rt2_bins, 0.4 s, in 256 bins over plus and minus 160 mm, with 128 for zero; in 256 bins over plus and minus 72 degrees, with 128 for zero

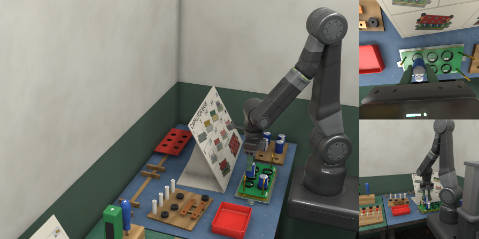R 325 63 891, -1 0 -100, 0 -100 0, 33. Base. Camera 108 1512 1766, 29 -85 -43, -94 -33 2

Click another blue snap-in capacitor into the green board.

0 129 131 116 128 128 128 199 128 128 128
